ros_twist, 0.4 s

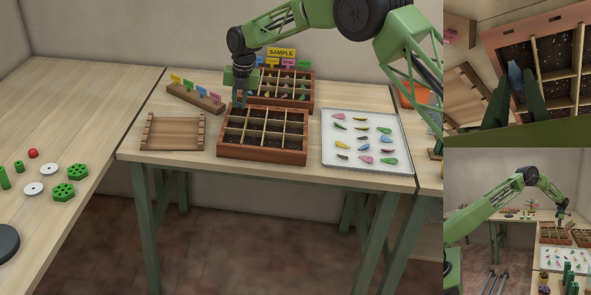R 1060 205 75, 3 5 -100, -57 -82 -6, 22. Base. Camera -31 787 831, 72 -35 -60, -43 -90 1

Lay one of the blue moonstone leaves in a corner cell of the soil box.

twist: {linear: {x: 0.000, y: 0.001, z: -0.010}, angular: {x: 0.00, y: 0.00, z: 0.00}}
gripper: {position: 0.021}
cmd_vel: {linear: {x: 0.000, y: 0.000}, angular: {z: 0.000}}
